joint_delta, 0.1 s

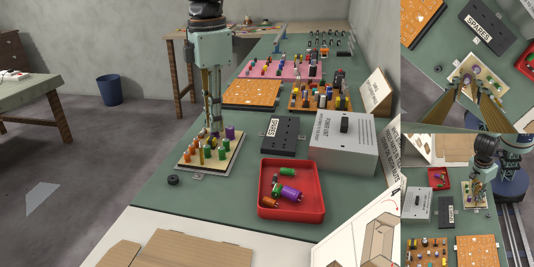R joints 34 49 103 0 28 23, 670 -439 65, 0 0 -100, -84 -55 0, 23. Torso joints 160. Camera -7 -659 417, 82 32 -48, 32 -94 -9

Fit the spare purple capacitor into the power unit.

R500506500499494501490
